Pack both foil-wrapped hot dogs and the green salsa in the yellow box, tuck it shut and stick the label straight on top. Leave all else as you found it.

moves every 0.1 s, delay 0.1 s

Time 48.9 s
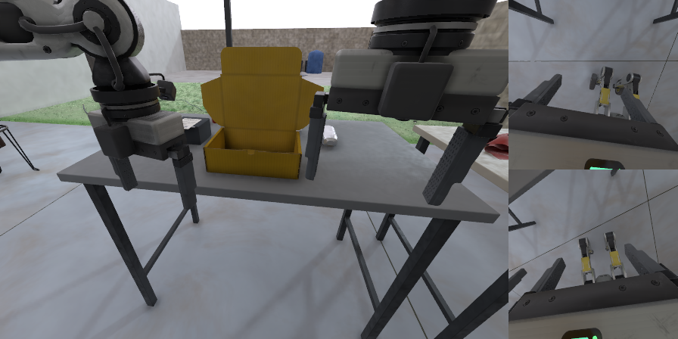C530 R530533298500600500593500462110e588490257 L461550315500600500593500463110e394499289 E522531

hold
R500498500 L500498500
R500494500e500494500 L500494500e500494500
R500488500e500487500 L500488500e500487500
R500482500e500482500 L500482500e500482500
R500478500e499480500 L500478500e500480500
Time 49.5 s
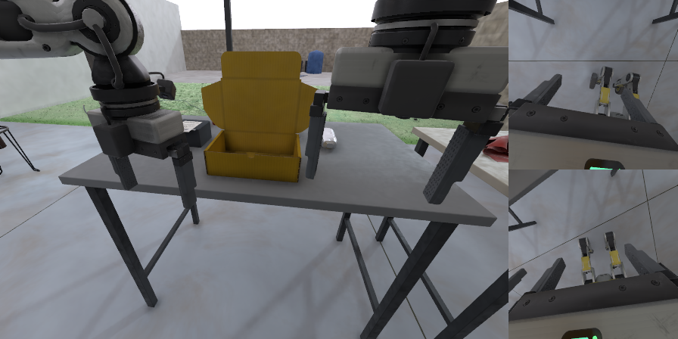C530 R530533298500600500593500462110e588490257 L461549315500600500593500463110e394499289 E522531

R500475500e499478500 L500475500e501478499
R500477500e500479500 L500477500e500478499
R500480500e500480500 L500480500e500480500
R500481500e500480500 L500481500e500481500
R500480500e500480500 L500480500e500480500
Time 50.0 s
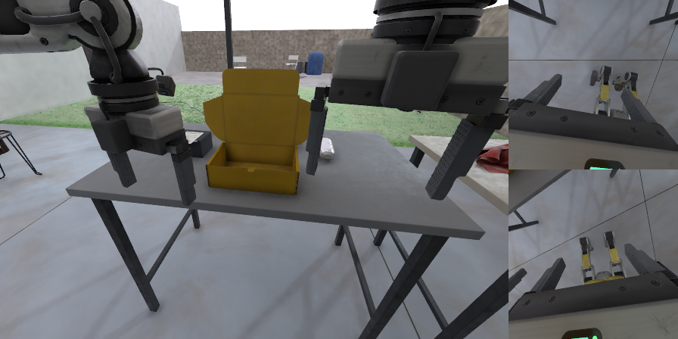C530 R530531298500600500593500462110e587490257 L461548315500600500593500463110e394499288 E522531

R500480500e500480500 L500480500e500480500
R500481500e500481500 L500481500e500481500
R500481500e500481500 L500481500e500481500
R500481500e500481500 L500481500e500481500
R500481500e500481500 L500481500e500481500
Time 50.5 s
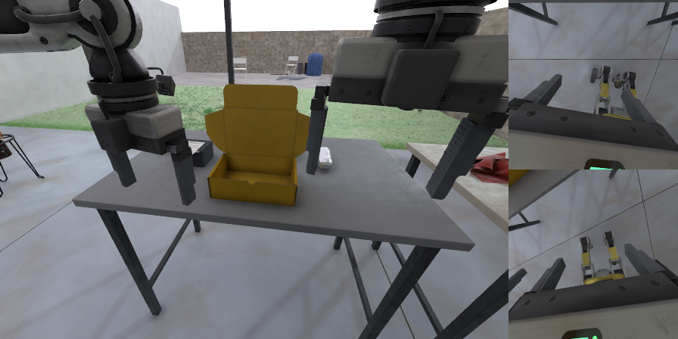C530 R530531298500600500593500462110e587491257 L461548315500600500593500463110e394500288 E522531

R500482500e500481500 L500482500e500481500
R500481500e500481500 L500481500e500481500
R500481500e500481500 L500481500e500481500
R500482500e500481500 L500482500e500481500
R500485500e501482501 L500485500e499482501
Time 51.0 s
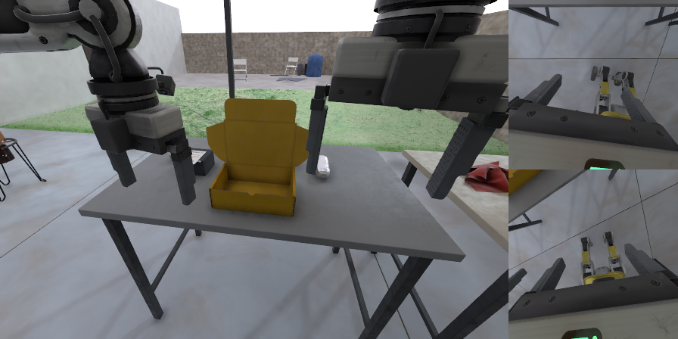C530 R530531298500600500593500462110e587490257 L461548315500600500593500463110e394499288 E522531

R500490500e502485501 L500490500e499485502
R500496500 L500496500
hold
hold
hold
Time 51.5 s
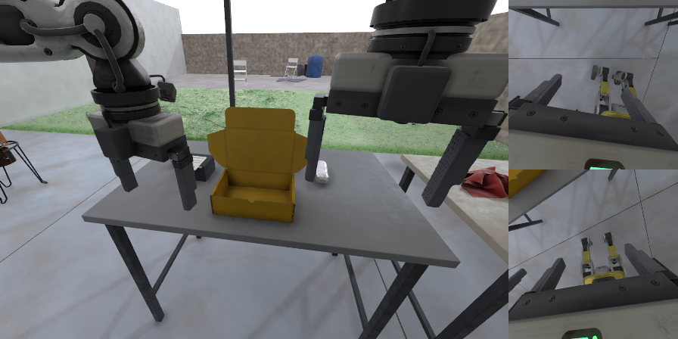C530 R530533298500600500593500462110e588490257 L461550315500600500593500462110e394499289 E522531

hold
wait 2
L499499501500499500500
L497498503501498499500
L495498504501498498500e495502494
L494498505501497498500e495502493
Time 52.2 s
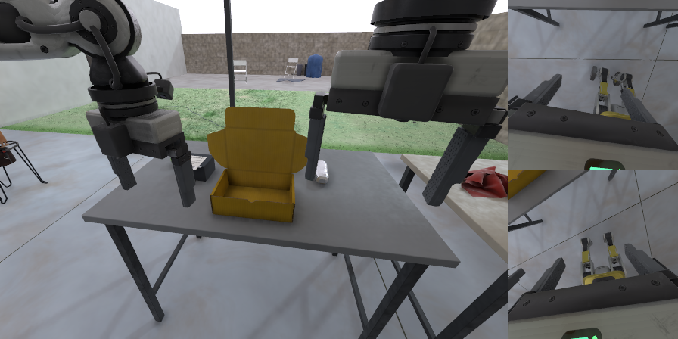C530 R530533298500600500593500462110e588490257 L459549316501600501594499465110e393500287 E522531

L493497506501496498500e494503494
L491496508502496498500e493504493
L490496509502496497500e492506492
L489496509502495496500e491508491
L488496509502494495500e490509490
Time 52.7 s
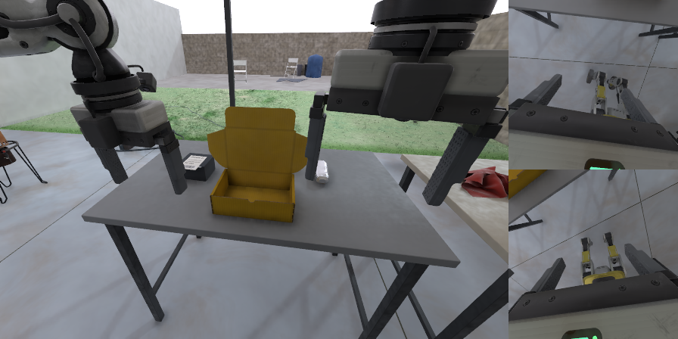C530 R530533298500600500593500462110e588490257 L454547321508600505596494474110e388503283 E522531

L487497509502494495500e490510490
L486498510502494495500e490512491
L486498511501495495500e490514492
L487499511501495494500e491515493
L487500511502495493500e491517493
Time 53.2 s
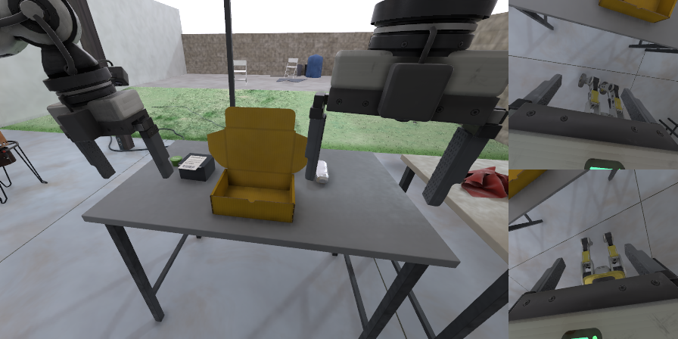C530 R530533298500600500593500462110e588490257 L446546327518598509597483484110e383511279 E522531

L488501511502495493500e491519494
L490503511501496493500e493519497
L491504512500497493500e495518499
L494504512500498493500e496520502
L496505512501498493500e498521505
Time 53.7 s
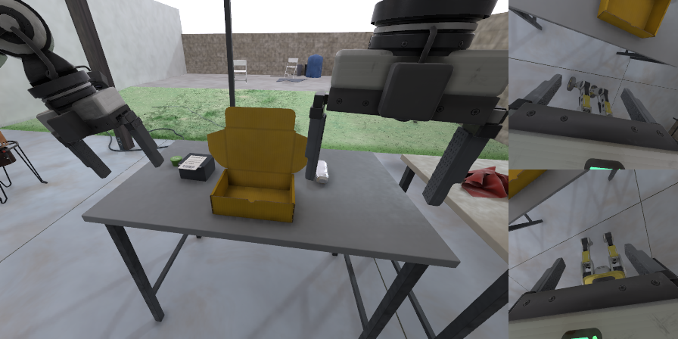C530 R530533298500600500593500462110e588490257 L442548333531595512595471489110e379522277 E522531

L499506512501499494500e499519506
L502506513501501494500e501519510
L504506513501502495500e502518512
L507505513501502496500e503515513
L510504514501503497500e506514515
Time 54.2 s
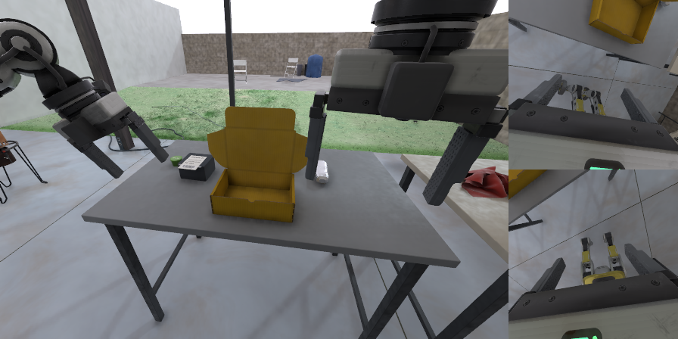C530 R530533298500600500593500462110e588490257 L443551340541591513591461487110e380532283 E522531

L512503514502504497500e507512517
Re500500500 L513501514502504498500e508507516
L514500513502504500500e509504518
Re500500500 L517497515503505501500e512500520
Re500501500 L517497514503505502500e511496518
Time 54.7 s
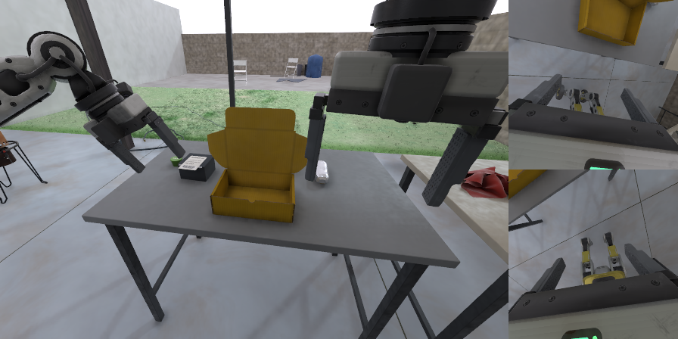C530 R530533298500600500593500462110e588490257 L451552348544589512589460478110e385536293 E522531

L514496513504505503500e512495516
Re500500500 L513494511504505504500e511492515
L512493511504504504500e511489513
L511491511505503505500e510488511
L509491511505503506500e510486510
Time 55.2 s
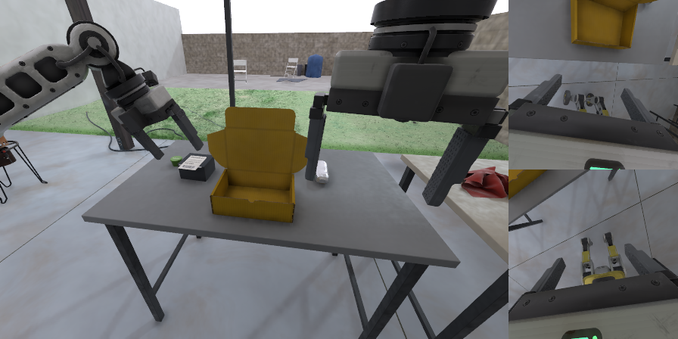C530 R530533298500600500593500462110e588490257 L458548354538591516589468468110e391531301 E522531

L507490511505503506500e510485509
L506489510505502506500e509484507
L504489509506501506500e508484505
L502488509506501506500e507484503
L501488508505501506500e507483502
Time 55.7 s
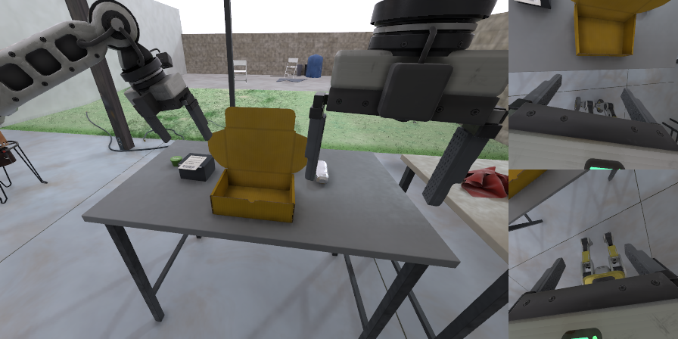C530 R530533298500600500593500462110e588490257 L461542360528593524591483462110e396522304 E522531

L499488507505500506500e506484501
L498489507505499505500e505486500
L498490506504499505500e505487500
L498491505503499504500e504488499
L497491504503500503500e503491499
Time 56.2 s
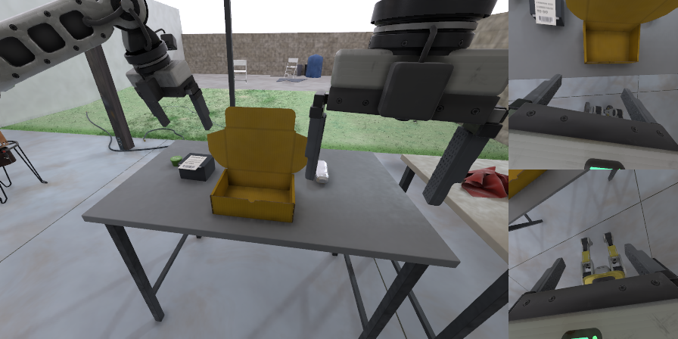C530 R530533298500600500593500462110e588490257 L460536363518593531592495462110e399514304 E522531

L497493503503500503500e502493499
L498495503502499503500e502494499
L499496502e502496500
Le500498499
L500499500501500500500
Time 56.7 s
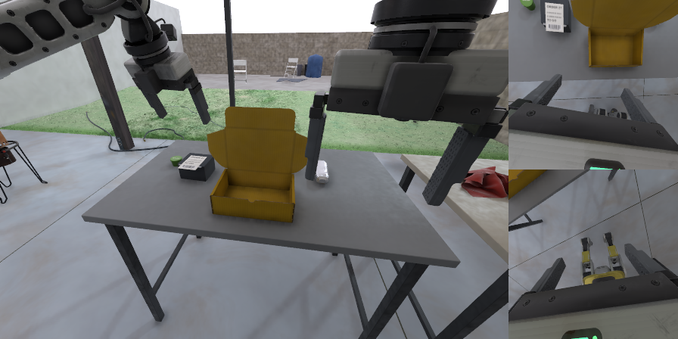C530 R530533298500600500593500462110e588490257 L459533365514593534593500462110e400511304 E522531

hold
hold
R528500501503500499496
R556500502507500497492
R567501502508500497500e540512467
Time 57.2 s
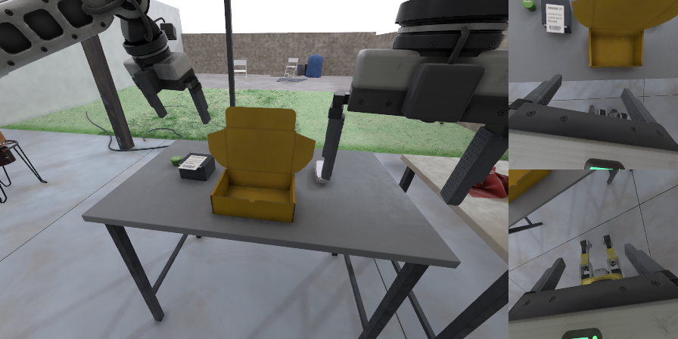C530 R542533298502600505593500462102e596493251 L459533365514593535593500462110e400511304 E522531

R565500502507500497495e536513466
R564499502507500496500e532515466
R565500502508500496496e529518466
R565500502508500497500e525519467 L500500500
R565500502508500497496e521519469
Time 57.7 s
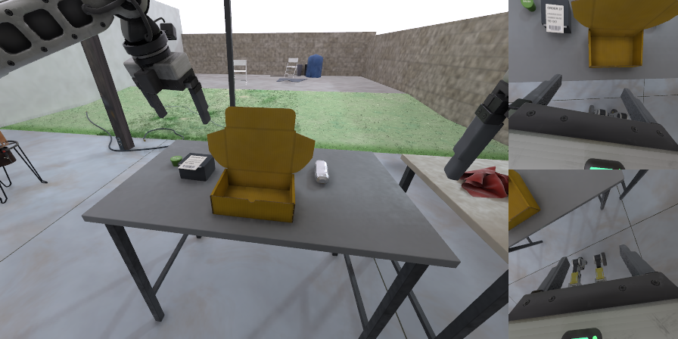C530 R582533300508597521593501463089e613502233 L459533365514593535593500462110e400511304 E522531

R564500503508500496500e517519471
R564500502507500496496e514518473
R564499502507500496500
R560500502507500497500
R537500501505501498500
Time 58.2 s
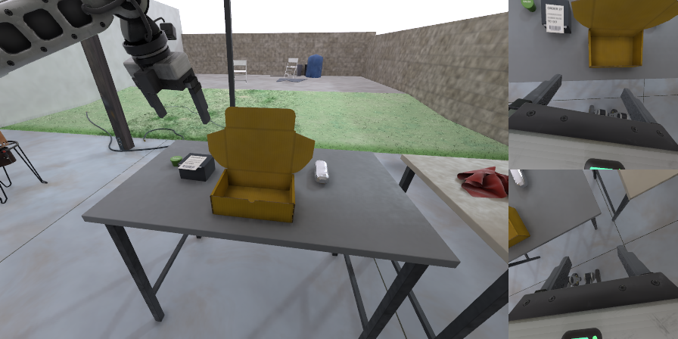C530 R613533301513593533593500463085e621512218 L459533365514593535593500462110e400511304 E522531

R512499501
hold
hold
hold
hold
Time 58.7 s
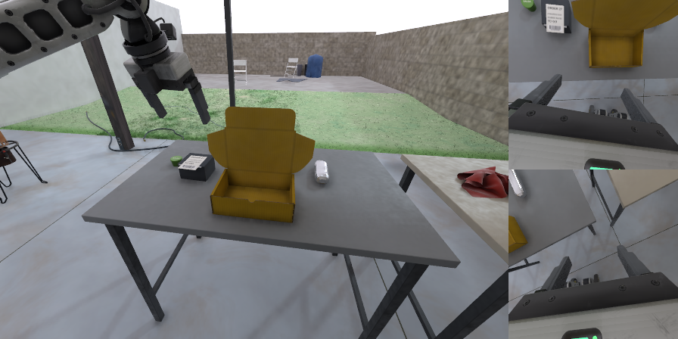C530 R617533301514593535593500462085e621513218 L459533365514593535593500462110e400511304 E522531

B501500503
B505500512
B510500525
R499501502 L499501501 B516501538
R499501502500499500500 B521501549
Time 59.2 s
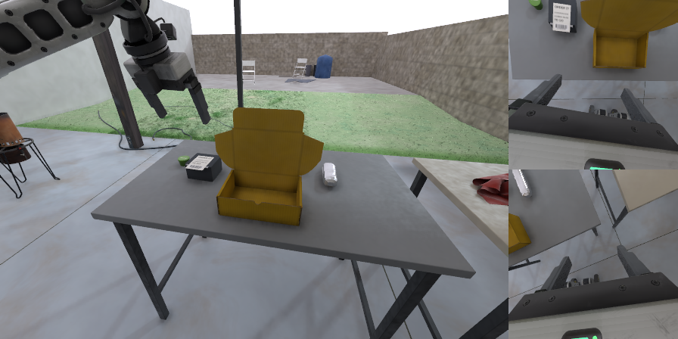C530 R616533301514593535593500462085e621513218 L459533365514593535593500462110e399511304 E522531

B524501558
L499500500 B527501566
B529502571
R499500501 B530502573
B529502573
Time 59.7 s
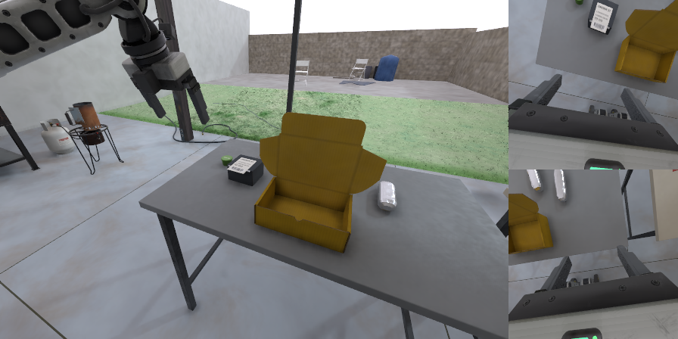C530 R616533301514593535593500463085e621513218 L458533364514593535593500462110e399511303 E522531

B528502570
B527502565
B524502558
B520501549
B515500538
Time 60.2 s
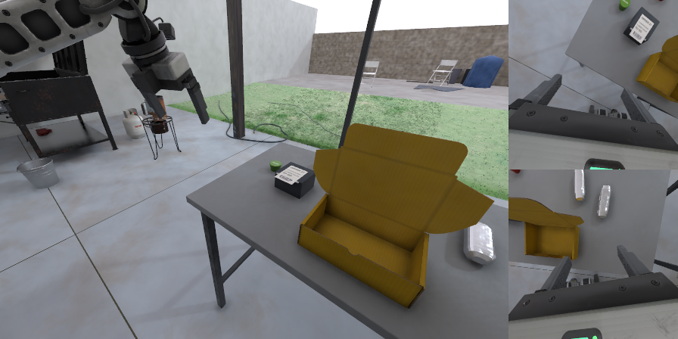C531 R616533301514593535593500463085e621513215 L458534364514593535593500462110e400511304 E522531

R501499498 L501499499 B511500526
B505500513
R501500499 L502500500 B505500501
B512500490
B525500480
